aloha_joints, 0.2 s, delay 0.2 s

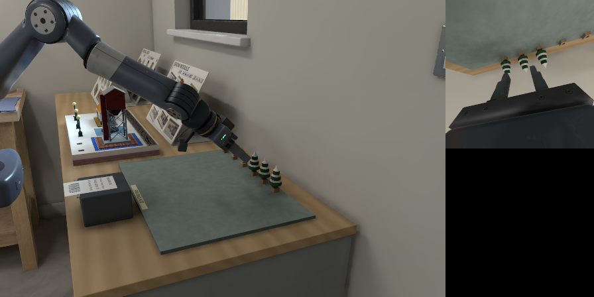R joints 30 59 58 47 30 -65, 727 -290 110, 72 1 -69, -1 100 0, 45. Torso joints 512. Base. Camera 303 -1121 452, 39 86 -33, 91 -40 1
[0.524, 1.023, 1.005, 0.812, 0.531, -1.130, 0.41, 0.512, 0.000, 0.000, 0.000]

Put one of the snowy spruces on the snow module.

[0.554, 1.242, 0.672, 0.726, 0.619, -1.029, 0.41, 0.512, 0.000, 0.000, 0.000]
